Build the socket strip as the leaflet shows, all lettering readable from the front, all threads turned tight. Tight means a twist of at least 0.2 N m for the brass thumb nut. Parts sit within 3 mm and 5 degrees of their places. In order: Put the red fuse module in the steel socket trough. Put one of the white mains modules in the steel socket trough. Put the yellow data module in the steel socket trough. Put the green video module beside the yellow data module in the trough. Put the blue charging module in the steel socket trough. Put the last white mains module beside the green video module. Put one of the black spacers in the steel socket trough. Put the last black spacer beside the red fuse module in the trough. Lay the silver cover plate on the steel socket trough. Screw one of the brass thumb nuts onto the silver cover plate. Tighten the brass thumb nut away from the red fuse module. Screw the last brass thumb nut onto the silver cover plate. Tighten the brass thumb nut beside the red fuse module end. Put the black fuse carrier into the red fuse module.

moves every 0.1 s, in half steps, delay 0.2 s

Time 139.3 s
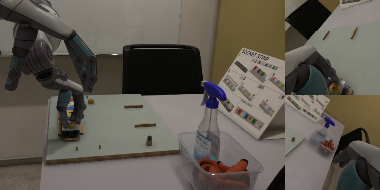C518 R456542400500600501597500524119t521486652i530630654m506630655e395545298 L446601487501600500454501411022t522464654i534422655m509421655e396509563

L500500500500512500500t500501499i500502499m500505500
L500502500500526500500m500502500
L498502501500542500500t501487497i499507498m500503498e476486527
L498500501499556498500t502479495i498512497m500507496
L499498498499572498500t502473492i498514495m499510495e449492561
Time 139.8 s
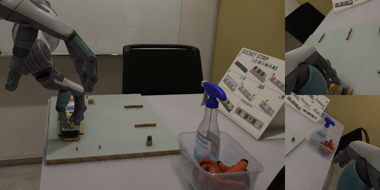C518 R456542400500600501597500524119t521486652i530630654m506630655e395545298 L446601487500600500439501421018t522463653i534425655m509426654e393508566

L498498501499586498500i497514495
L500498503499598498500e421504584
L500498503497604500500e413506586
L500498503497598500500e420504572
L500498503496588498500
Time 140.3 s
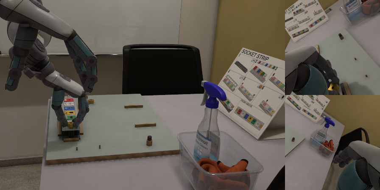C518 R456542400500600501597500524119t521486652i530630654m506630655e395545298 L446601486500600501401500489013t522460653i534427655m508426654e376507584

L500498503496576498500e449492536
L501498502497562500500e470470511
L501498502498552501500
L501498502498548501500e491468495
L501498502497546500500e494490499
